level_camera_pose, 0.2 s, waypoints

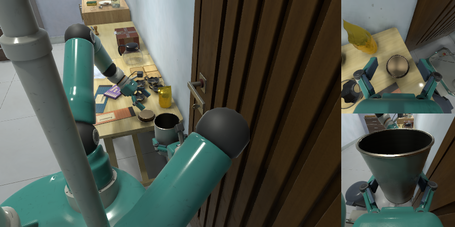R -19 618 634, -40 26 88, 91 0 42, 85. L -121 677 935, 69 71 -12, -17 0 -99, 96. Camera 771, -1 62 78, 100 1 0
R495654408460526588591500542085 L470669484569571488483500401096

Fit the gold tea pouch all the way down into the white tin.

R495654408460526588591500542076 L474661488568573493490500400096
